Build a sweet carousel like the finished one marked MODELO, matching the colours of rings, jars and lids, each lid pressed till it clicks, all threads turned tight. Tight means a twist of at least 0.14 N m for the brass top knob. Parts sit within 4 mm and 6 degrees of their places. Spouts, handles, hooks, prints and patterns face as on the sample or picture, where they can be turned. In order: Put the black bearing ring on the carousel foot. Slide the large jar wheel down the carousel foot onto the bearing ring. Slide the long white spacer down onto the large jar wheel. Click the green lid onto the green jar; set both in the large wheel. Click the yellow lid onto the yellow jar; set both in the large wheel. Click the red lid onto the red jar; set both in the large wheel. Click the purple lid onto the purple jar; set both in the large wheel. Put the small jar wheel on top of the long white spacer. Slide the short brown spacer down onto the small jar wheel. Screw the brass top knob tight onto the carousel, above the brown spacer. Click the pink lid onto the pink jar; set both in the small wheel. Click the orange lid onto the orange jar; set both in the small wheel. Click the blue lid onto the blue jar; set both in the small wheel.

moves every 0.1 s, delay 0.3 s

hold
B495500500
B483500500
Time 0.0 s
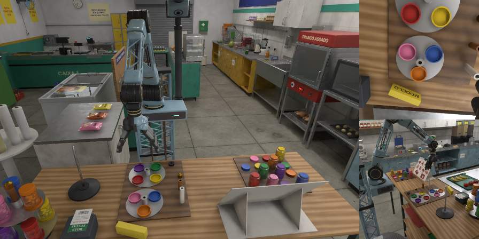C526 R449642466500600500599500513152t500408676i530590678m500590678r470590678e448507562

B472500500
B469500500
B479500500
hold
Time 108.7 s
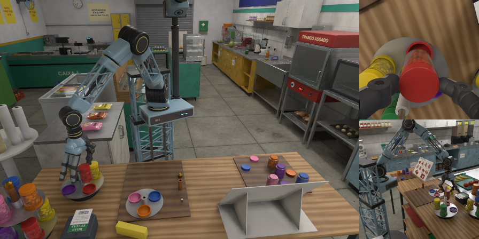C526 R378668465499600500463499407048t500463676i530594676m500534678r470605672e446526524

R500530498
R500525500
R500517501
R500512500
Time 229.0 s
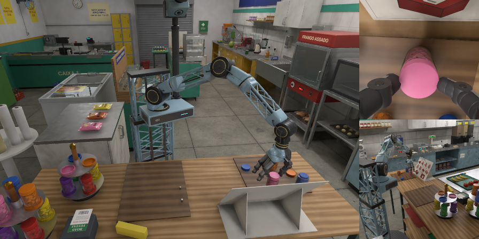C526 R629693476500600500400500494047t500463676i530595677m500534677r470597676e562567551

hold
hold
R499503499t500520495m500470491r500499500
R498495499t500518495m500473492
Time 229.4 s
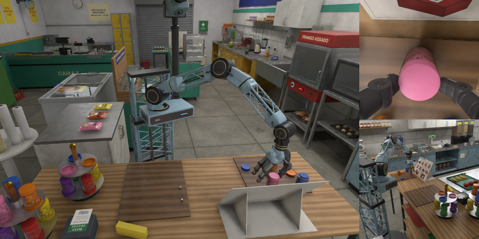C526 R629695476500600499400500494045t500464675i530594677m500533677r470597676e563568550

R495490499t500517496m500475493
R488485498t500516496m500476493r500498500
R474482498t500515496m500477493
R459483497m500477494
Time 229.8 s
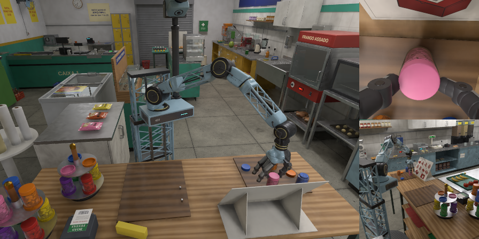C526 R629695476500600499400500494046t500464675i530594677m500533677r470596676e563567551

R443482496t500514497m500478494
R434481495
R429482494m500478494
R429483494
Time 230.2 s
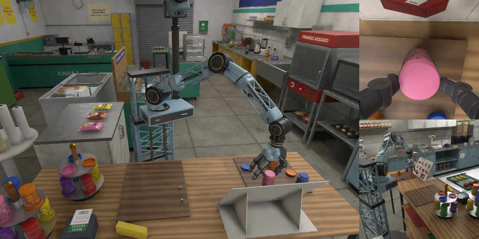C526 R620689475500600499400500495047t500464675i530594677m500534677r470594676e558558551

R429484495
R429483495t500513497m500479494
R428484494
R428484494
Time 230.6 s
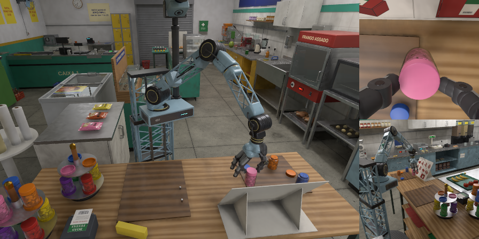C526 R589682473501600499400501495047t500464675i530594677m500534678r470594676e541538551

R428484494
R429484495
R429484494
R429485494
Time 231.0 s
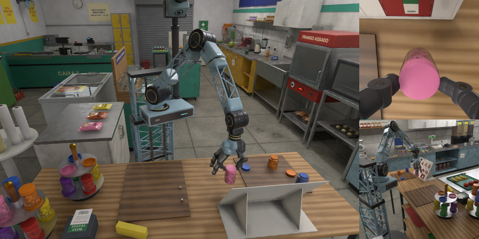C526 R560676471500600499400500495047t500464675i530594677m500534678r470594676e526527550

R429485493
R429485493
R429484492
R429485492
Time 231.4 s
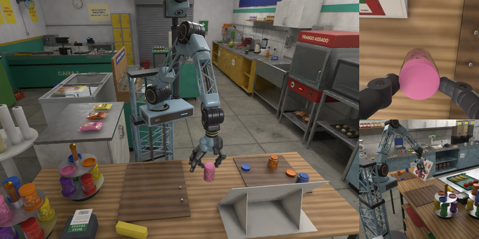C526 R531670469500600499400500495047t500464675i530594677m500534678r470594676e511519550

R429485492
R430485492
R429485492
R429486491
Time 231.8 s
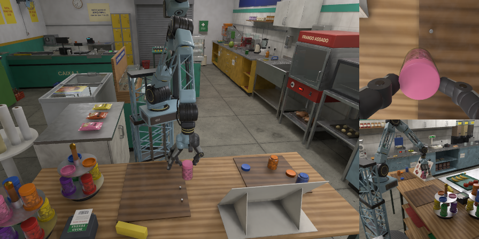C526 R502664466500600499400500495047t500464675i530594677m500534678r470594676e497514550

R429486490
R429486490
R429486490
R429485490
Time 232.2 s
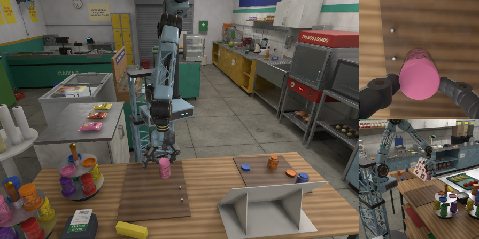C526 R477659463500600499400500495047t500464675i530594677m500534678r470594676e488512549

R430486493
R429485495
R429486498
R429485499
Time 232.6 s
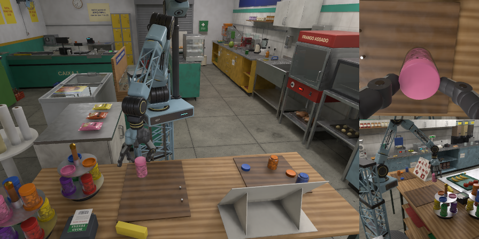C526 R448653459500600500400500495047t500464675i530594677m500534678r470594676e477512545

R429485500
R429484502
R429485504
R429485506
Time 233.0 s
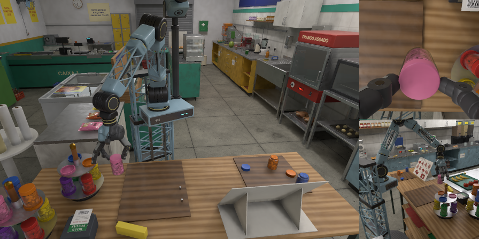C526 R419647458500600500400500495047t500464675i530594677m500534678r470594676e467513541

R429485507
R430485508
R437486508
R446487507
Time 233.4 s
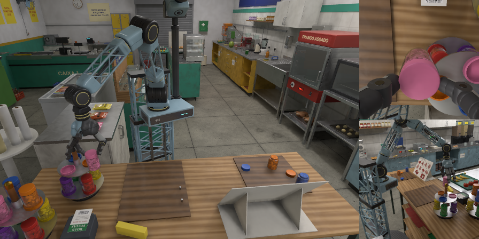C526 R391641460500600500400500495047t500464675i530594677m500534678r470594676e456515537

R460491506
R473494504
R487497502
hold
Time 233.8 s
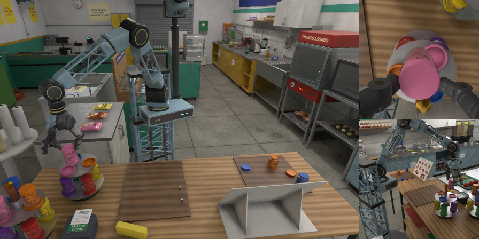C526 R362635463500600500400500495047t500464675i530594677m500534678r470594676e442520533

hold
hold
hold
hold
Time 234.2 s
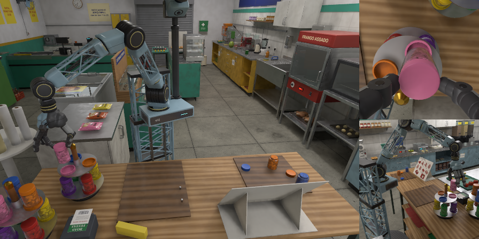C526 R357634464499600500400499495047t500464675i530594677m500534678r470594676e440521532

hold
R501499501
hold
hold
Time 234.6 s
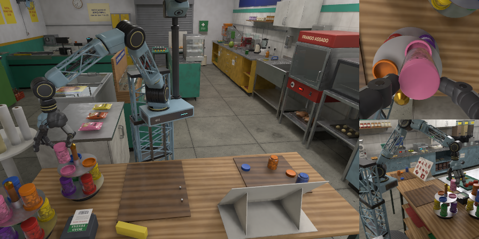C526 R357634464499600500400499495047t500464675i530594677m500534678r470594676e440521533

hold
hold
R500509500
R500519501
R500528501
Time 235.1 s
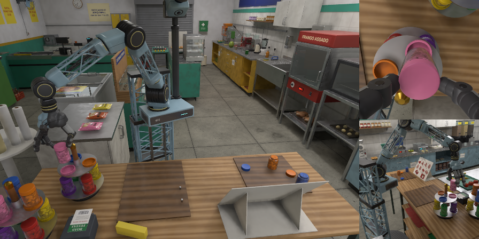C526 R358634464499600500400499495047t500464675i530594677m500534678r470594676e440520533

R500529500
R500524500
R500518500
R500512500
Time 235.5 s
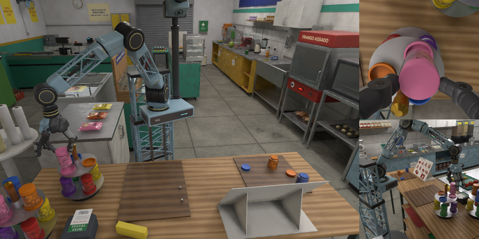C526 R357643464499600500400499495047t500464675i530594677m500534678r470594676e439522530

R501510501
R500506500
hold
hold
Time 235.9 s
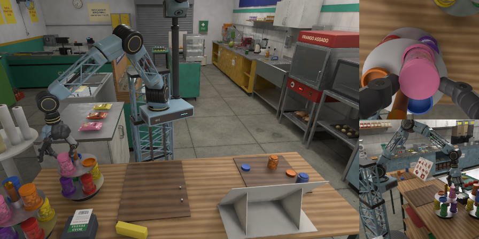C526 R357651465499600500400499495047t500464675i530594677m500534678r470594676e438525527

hold
Rt500506499m500489498
R501499500t500501500m500499500
R501498500t500499500m500501500
R501497500
R500490501t500499500m500500499
R502483501t500499500i500502499m500501500r500502499
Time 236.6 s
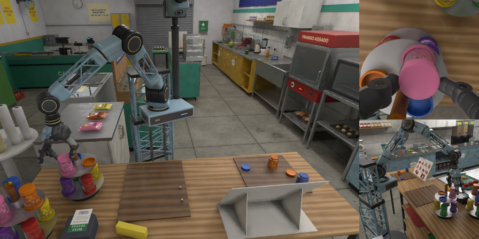C526 R357651464499600500400499495049t500463676i530594677m500535678r470594676e438525527

R511479500500499500500t500495500i500504498m500504500r500504498
R523481500t500492500i500516491m500508500r500516491
R542487500501497500500i500517490m500507500r500520489
R557494501501495500500i500516490r500517490
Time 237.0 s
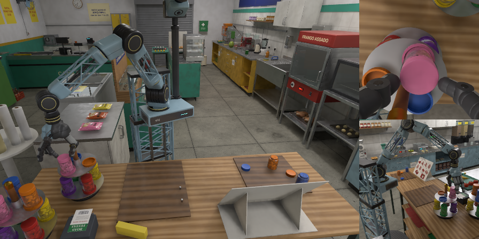C526 R358647465499600500400499495051t500462676i530595676m500536678r470595676e439523529

R567500501500493500500i500515489r500515490
R570504501500492500500i500512491r500510492
R570507501500492499500i500509493r500508494
R570509501501492499500i500505496r500505496
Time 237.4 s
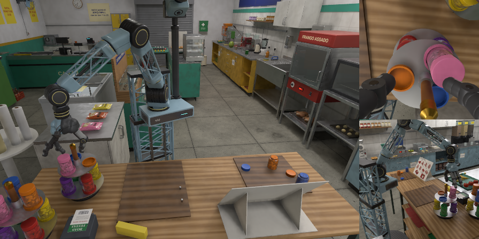C526 R376642464499600500401499489065t500455676i530612666m500543678r470614665e450516537

R571510501501492499500i500503498
R571511501500491500500
R570512501500491500500
R570513501500491499500
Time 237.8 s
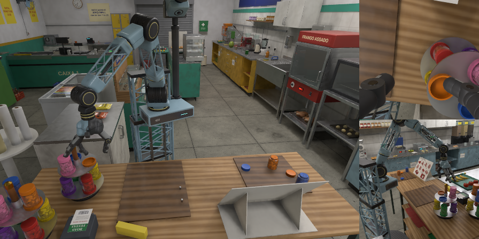C526 R401645465499600500402499480066t500454676i530623658m500544678r470624657e459512543

R570513501500492499500
R570512502500492499500
R570512503500492500500
R570513504500492500500
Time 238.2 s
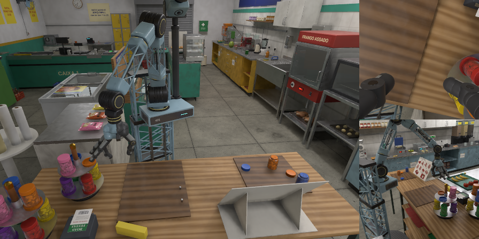C526 R433651465499600500406499466066t500454676i530625657m500544678r470625657e470509549

R570514504500493499500
R569513505500495499500
R569513506
R569513507500499499500
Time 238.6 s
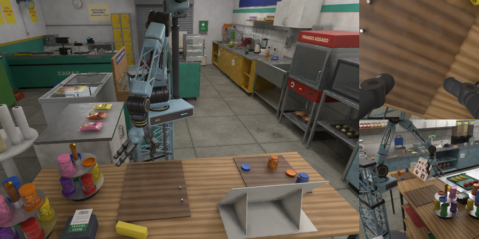C526 R458655466499600499410498457066t500454676i530625657m500544678r470625657e477509550

R570513509
R569513509
R569513510
R569513511
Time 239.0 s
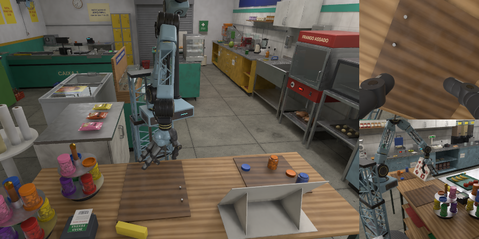C526 R490661468499600500412499453066t500454676i530625657m500544678r470625657e490511551

R569513512
R568513514
R568514515
R568514516
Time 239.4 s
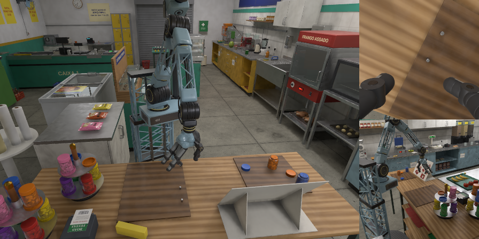C526 R518666472499600500412499453066t500454676i530625657m500544678r470625657e503515551

R568514516
R567514516e532516502
R568514515
R568514514
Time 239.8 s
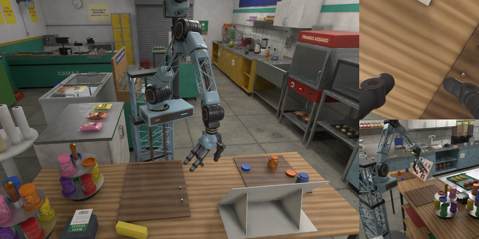C526 R542671477499600500412499453066t500454676i530625657m500544678r470625657e513519552

R568515514
R568515514
R567515514
R567515514
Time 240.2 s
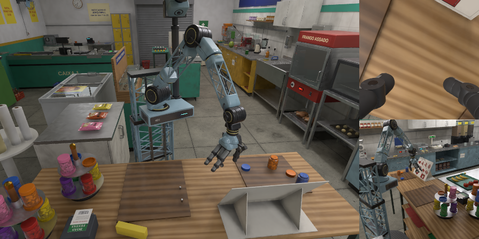C526 R570677483499600500412499453066t500454676i530625657m500544678r470625657e528527554

R567515514
R568516514
R568516513
R568516513
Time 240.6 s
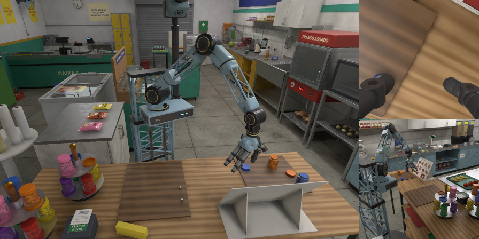C526 R601684489499600500412499453066t500454676i530625657m500544678r470625657e547541557

R568515513
R567516513
R567516513
R566516512500500499500
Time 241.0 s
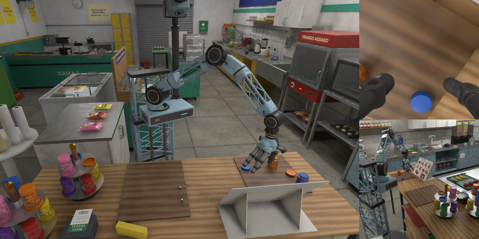C526 R625689494499600500412499453066t500454676i530625657m500544678r470625657e557553558

R561514511
R552513510
R538509506
R525506504
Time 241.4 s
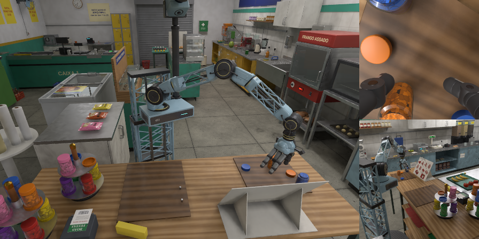C526 R652696499499600500412499453066t500454676i530625657m500544678r470625657e570573560

R512502501
hold
hold
hold
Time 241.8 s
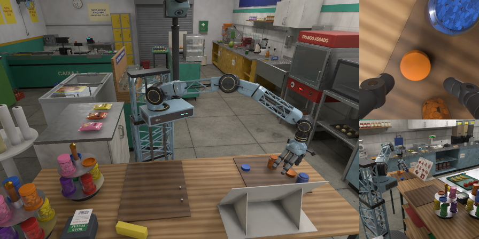C526 R670700503499600500412499453066t500454676i530625657m500544678r470625657e577594559

hold
hold
hold
R500499499
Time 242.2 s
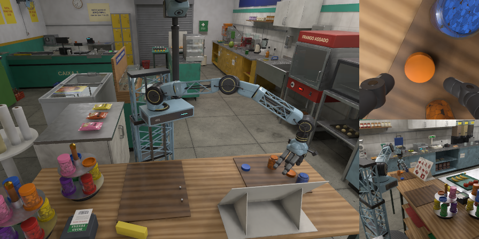C526 R670700503500600500412500453066t500454676i530625657m500544678r470625657e576593559

hold
R499499499
hold
hold
hold
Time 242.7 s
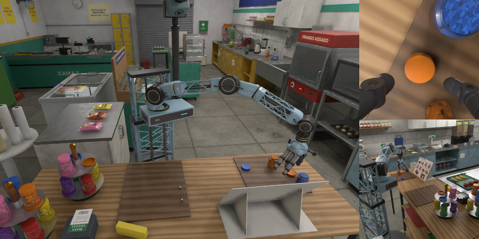C526 R670700503500600500412500453066t500454676i530625657m500544678r470625657e576593559

R500508500
R500518500
R499527499
R499529499
R499522500
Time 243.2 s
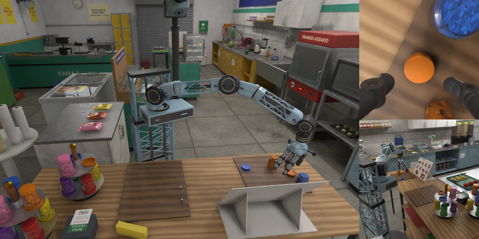C526 R670701502500600500412500453066t500454676i530625657m500544678r470625657e576593559

R500513500
R500504500
hold
R500499500
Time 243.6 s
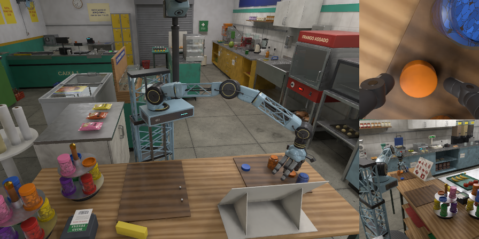C526 R670711502499600500412499453066t500454676i530625657m500544678r470625657e578600558

hold
R500500500
hold
hold
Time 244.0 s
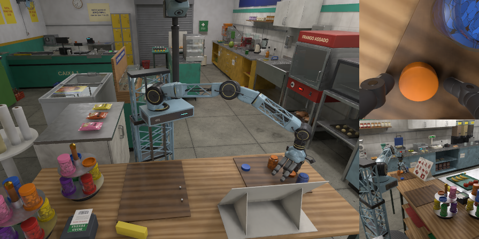C526 R670712502500600500412500453066t500454676i530625657m500544678r470625657e578601557

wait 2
R499500501t500503500m500497500
Rt500505500m500495500
R499500501
Rt500505500m500495500
Rt500505500m500495500
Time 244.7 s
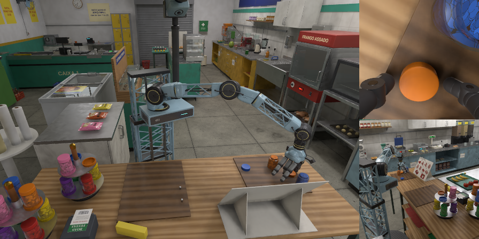C526 R670713503500600500412500453063t500456676i530625657m500542678r470625657e578601558

Rt500505500m500495500
Rt500505500m500495500
R500498500t500501500m500499500
R499490500t500508498i500498501m500487497r500498502
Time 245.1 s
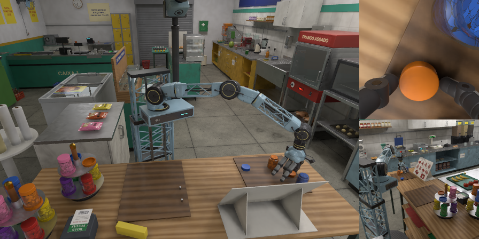C526 R670713503500600500412500453053t500460676i530625657m500537678r470625657e578600558

R498480501t500517496i500495504m500473492r500494505
R493463504t500523493i500493506m500464487r500491508
R487452509t500523493i500492506m500466488r500491507
R479448516t500525493i500492506m500465488r500492506e490440526
R471452522t500524493i500492506r500492506e492442540
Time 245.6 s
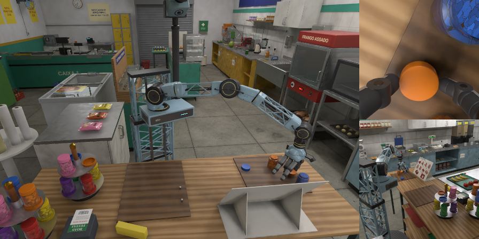C526 R670709503500600500412500453049t500462676i530622659m500535678r470623659e577597558

R466459526i500492505r500492505e490444545
R463467530i500492505m500465487r500492505e484446540
R465478529i500492505
R472489523i500492505r500493504
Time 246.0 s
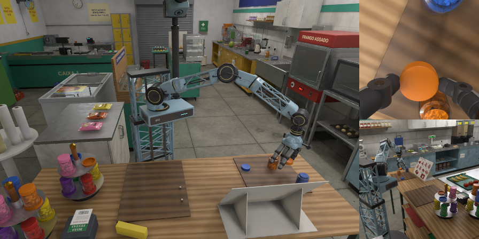C526 R662690508501600500412500453047t500463675i530613666m500534678r470613667e574575568

R484497514i500492505r500494503
R493500506
R498500501r500496502
Rr500496502
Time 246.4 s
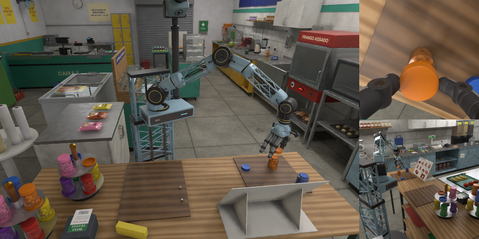C526 R649680519501600499412501453047t500463675i530604672m500534678r470605672e567556581

hold
hold
hold
R501506498r500498501
